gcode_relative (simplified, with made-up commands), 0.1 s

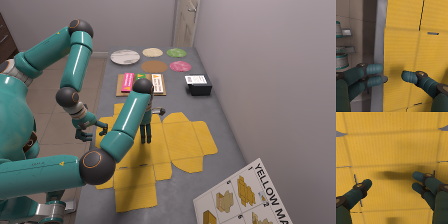R 585 -34 869, 1 -1 -100, -5 -100 1, 75, tips 0 -46 145, 12 45 147, -12 45 147. L 384 7 836, 25 -1 -97, 97 -5 25, 30, tips 0 24 130, 12 -23 131, -12 -23 131. Base. Camera 495 -587 1537, 23 68 -69, 97 -25 8

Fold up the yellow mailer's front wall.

T1 G91 G1 X0.0 Y0.0 Z0.0 A0.0 B0.0 C0.0 S75.0
T2 G91 G1 X0.1 Y-0.6 Z-0.3 A0.0 B0.0 C0.0 S29.6
